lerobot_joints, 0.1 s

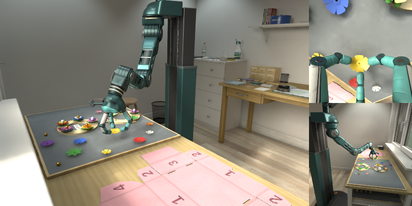R joints -52 41 70 -14 -73 -159, 453 437 45, 0 0 -100, -86 -51 0, 42, tips 0 -32 137, 24 14 136, -24 14 136. Torso joints 617. Base. Camera 661 1282 416, -40 -87 -28, -91 42 0
{"j1.pos": -52.1, "j2.pos": 40.7, "j3.pos": 70.3, "j4.pos": -14.3, "j5.pos": -73.2, "j6.pos": -158.8, "grip.pos": 28, "thumb_x.pos": 0.0, "thumb_y.pos": -32.2, "thumb_z.pos": 136.9, "index_x.pos": 24.2, "index_y.pos": 14.0, "index_z.pos": 135.9, "middle_x.pos": -24.1, "middle_y.pos": 13.9, "middle_z.pos": 136.4, "t1.pos": 616.6, "forward.pos": 0.0, "left.pos": 0.0, "turn_left.pos": 0.0}

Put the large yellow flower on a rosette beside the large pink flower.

{"j1.pos": -53.0, "j2.pos": 32.1, "j3.pos": 88.1, "j4.pos": -17.7, "j5.pos": -83.7, "j6.pos": -155.7, "grip.pos": 26, "thumb_x.pos": 0.0, "thumb_y.pos": -31.2, "thumb_z.pos": 136.0, "index_x.pos": 22.2, "index_y.pos": 13.0, "index_z.pos": 135.9, "middle_x.pos": -22.2, "middle_y.pos": 13.0, "middle_z.pos": 135.5, "t1.pos": 616.6, "forward.pos": 0.0, "left.pos": 0.0, "turn_left.pos": 0.0}
